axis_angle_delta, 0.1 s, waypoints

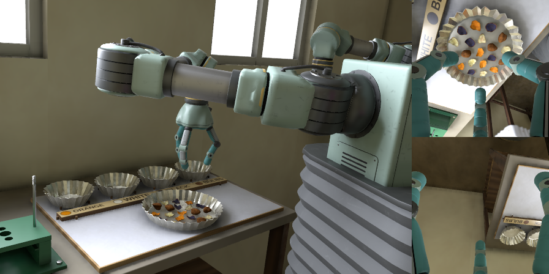R 448 -64 259, 0 0 -100, 0 100 0, 142, tips 0 -82 147, 71 41 147, -71 41 147. L 389 331 157, 0 0 -100, -17 -99 0, 65, tips 0 41 147, 35 -20 147, -35 -20 147. Base. Camera -560 646 468, 91 -33 -24, -32 -94 9

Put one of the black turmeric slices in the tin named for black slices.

right position: 0.0 0.0 0.0; rotation: -0.69 -0.72 -0.05 0.1
left position: -1.3 0.1 -1.6; rotation: 0.65 0.13 0.75 0.7; gripper: 3.7; thumb: 0.0 -1.7 0.0; index: -1.3 0.8 0.0; middle: 1.3 0.8 0.0
base: 0.0 0.0 0.0
